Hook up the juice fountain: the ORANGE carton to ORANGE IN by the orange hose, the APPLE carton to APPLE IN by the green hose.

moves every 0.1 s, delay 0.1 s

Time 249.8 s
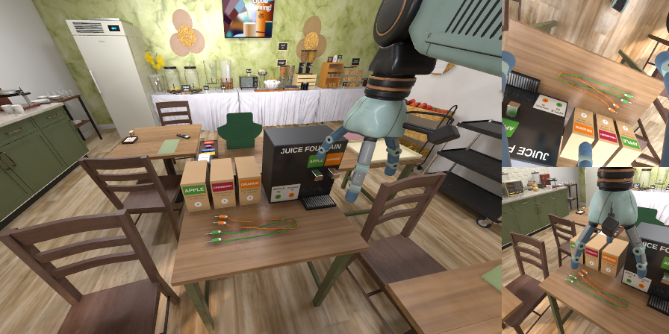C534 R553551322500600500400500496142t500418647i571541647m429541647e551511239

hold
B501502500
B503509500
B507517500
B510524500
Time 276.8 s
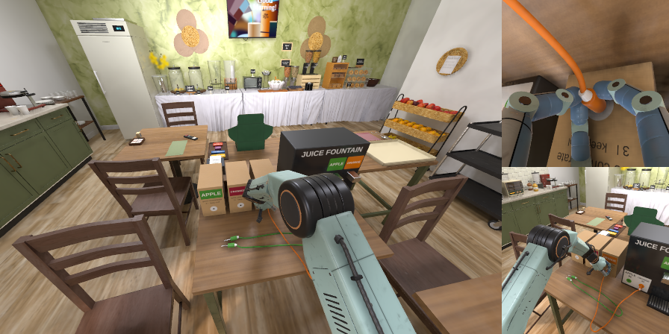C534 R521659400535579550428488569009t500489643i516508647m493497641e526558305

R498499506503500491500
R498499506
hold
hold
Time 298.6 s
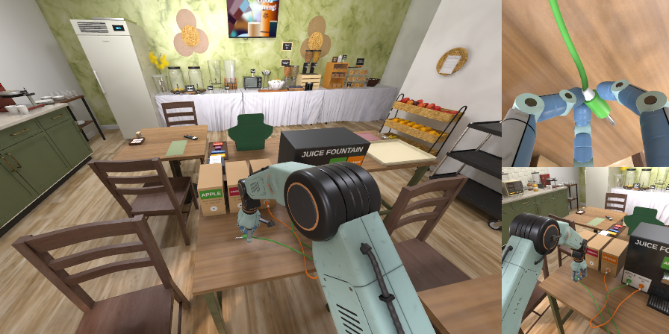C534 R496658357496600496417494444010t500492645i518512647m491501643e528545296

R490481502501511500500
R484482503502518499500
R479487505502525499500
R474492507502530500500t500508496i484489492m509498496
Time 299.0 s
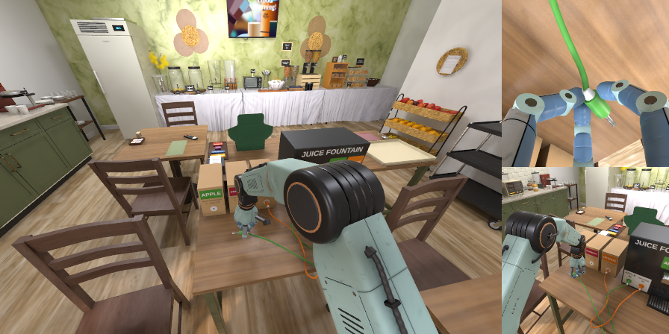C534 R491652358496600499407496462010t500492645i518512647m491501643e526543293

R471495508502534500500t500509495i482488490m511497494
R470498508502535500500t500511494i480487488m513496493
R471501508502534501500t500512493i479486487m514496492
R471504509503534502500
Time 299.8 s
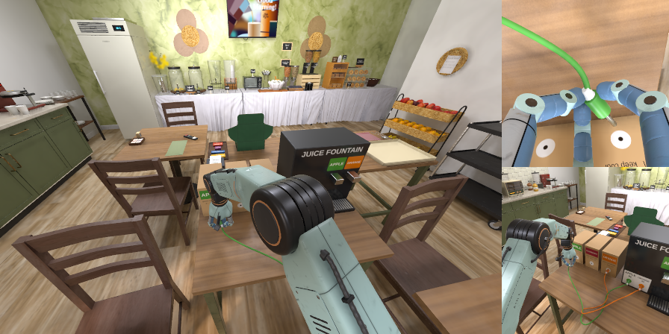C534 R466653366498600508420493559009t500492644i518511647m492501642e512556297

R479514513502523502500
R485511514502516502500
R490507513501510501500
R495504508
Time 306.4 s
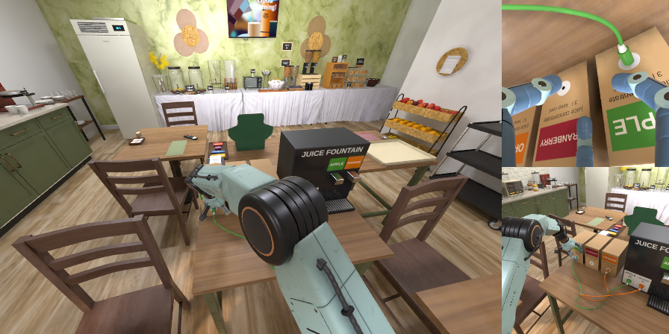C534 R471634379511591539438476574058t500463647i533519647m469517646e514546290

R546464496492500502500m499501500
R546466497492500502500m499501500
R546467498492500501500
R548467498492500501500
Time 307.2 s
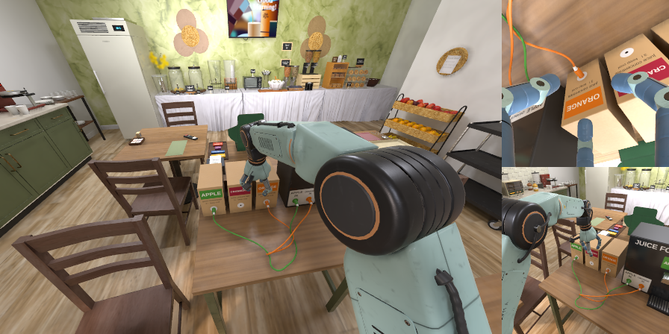C534 R510607377505598520439488578060t500463646i533519647m467519646e536531284

R525485500496500501500
R519489500497500500500
R511494501498500500500
hold
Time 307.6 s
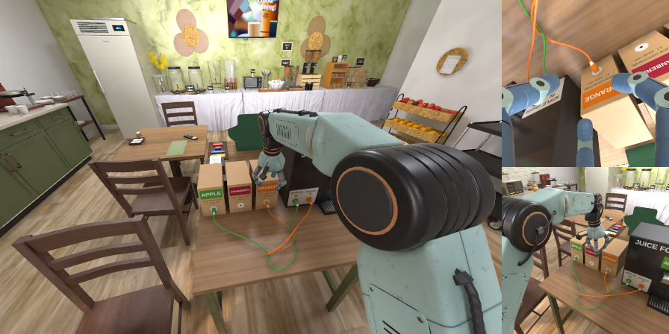C534 R518602377504599515439490578060t500463646i533519647m467519646e540531284

R500500500
hold
hold
hold
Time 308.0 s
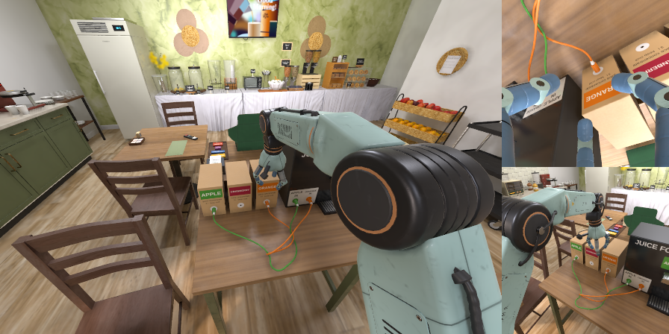C534 R518602377504599515439491578060t500463646i533519647m467519646e540531284

hold
hold
hold
hold
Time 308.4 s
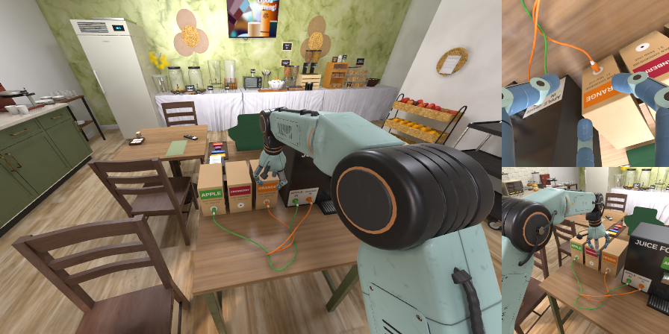C534 R518602377504599515439491578060t500463646i533519647m467519646e540531284

hold
hold
hold
hold
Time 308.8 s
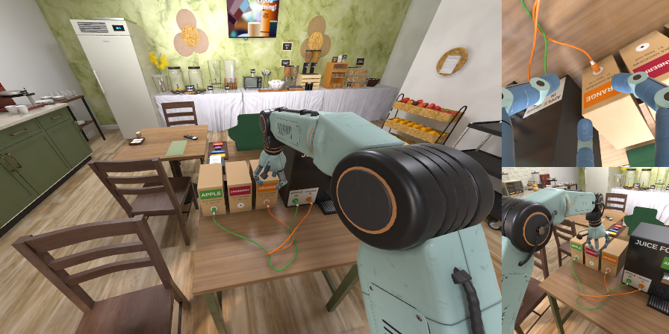C534 R518602377504599515439491578060t500463646i533519647m467519646e540531284

done
